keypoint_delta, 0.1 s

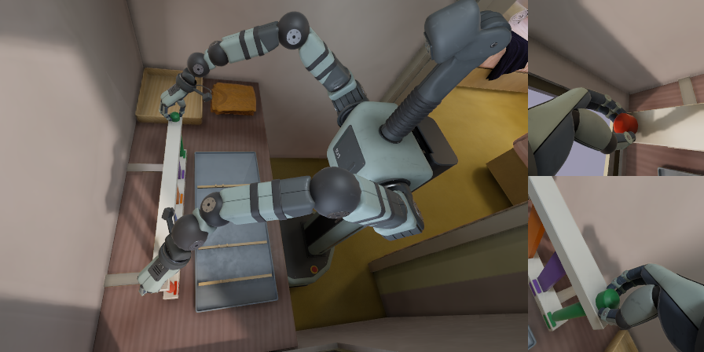R -187 673 619, 0 100 -1, -90 0 -44, 24, tips 11 21 104, 20 57 105, 5 57 106, -8 35 48. L -131 671 94, 0 100 0, 70 0 71, 24, tips 13 -19 104, 21 -56 106, 4 -56 104, -8 -35 48. Base. Camera 1727, 16 84 51, 98 -19 0

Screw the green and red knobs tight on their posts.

R501500498490499481510499523t504519494i499491497m500490497r500500500 L500500500498499476503499523t501481495i498511497m500507497r500500500 B500500500
